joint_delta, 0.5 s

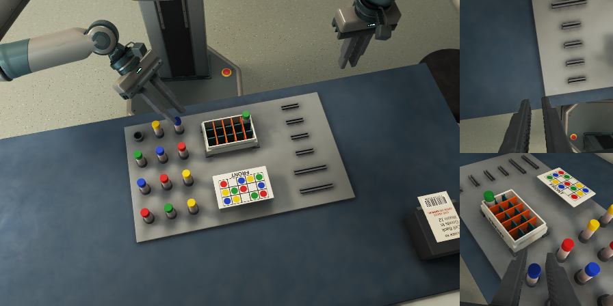R joints 83 33 -88 136 -132 65 57, 517 38 900, 42 57 -71, 80 -60 0, 28. L joints 130 76 -111 113 106 -103 45, 461 479 1013, 0 0 -100, 14 -99 0, 17. Torso joints 599. Base. Camera 1053 152 1791, -42 2 -91, 6 100 0

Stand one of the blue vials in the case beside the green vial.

R478501492497474497497500 L500500500501500500501500 B500500500
